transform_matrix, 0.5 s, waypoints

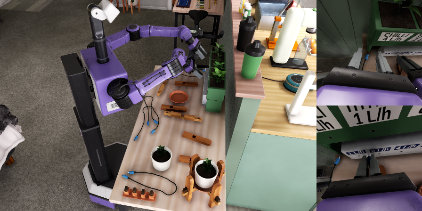R 659 -59 64, 62 -40 -68, -54 -84 0, 11. L 752 55 129, 49 -54 -69, -73 -68 0, 42. Base. Camera -194 -1201 1086, 32 66 -68, 90 -44 -1
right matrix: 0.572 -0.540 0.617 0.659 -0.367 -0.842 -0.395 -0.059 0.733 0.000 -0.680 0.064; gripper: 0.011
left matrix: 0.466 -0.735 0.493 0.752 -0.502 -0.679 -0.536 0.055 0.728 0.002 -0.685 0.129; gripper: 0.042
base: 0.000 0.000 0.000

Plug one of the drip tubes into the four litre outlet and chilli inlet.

right matrix: 0.573 -0.539 0.617 0.659 -0.367 -0.842 -0.395 -0.060 0.733 0.000 -0.681 0.064; gripper: 0.000
left matrix: 0.459 -0.739 0.493 0.760 -0.503 -0.674 -0.541 0.046 0.732 0.000 -0.681 0.079
